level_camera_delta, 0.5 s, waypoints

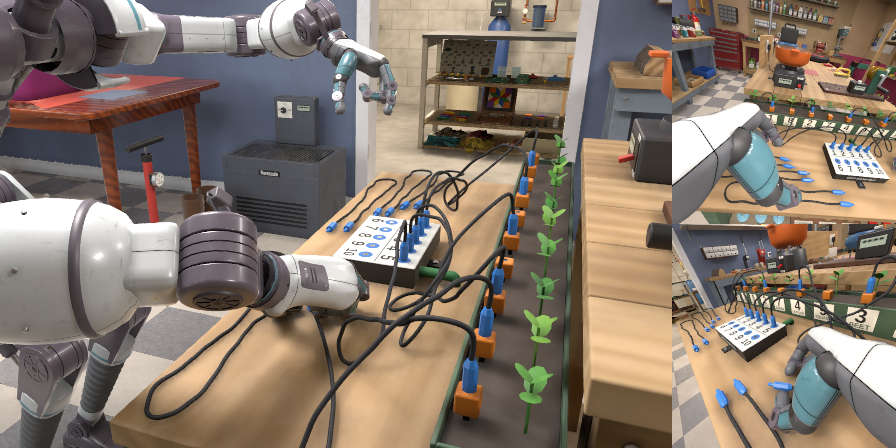R -29 410 717, -9 77 64, 99 -1 15, 18, tips 26 30 133, 26 82 134, 9 54 91. L 58 217 1207, -6 76 -65, -100 0 9, 50, tips 21 -9 153, 21 -106 154, 8 -54 93. Base. Camera 409, 0 37 93, 100 0 0

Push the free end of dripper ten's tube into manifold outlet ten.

R499502500500496500483t500512497i502490497m500499496 L500501500500500500499t501500500i500500500m500500500 B500500500
